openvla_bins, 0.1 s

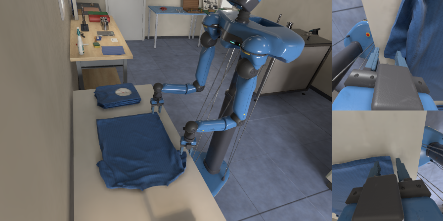R -81 8 1702, -10 79 60, 94 -12 31, 46. L 128 274 1386, -10 79 61, -99 -7 -7, 47. Base. Camera 1061, 10 -79 -60

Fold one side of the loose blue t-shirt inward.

128 129 129 128 128 128 126 128 129 129 128 128 128 127 128 128 128
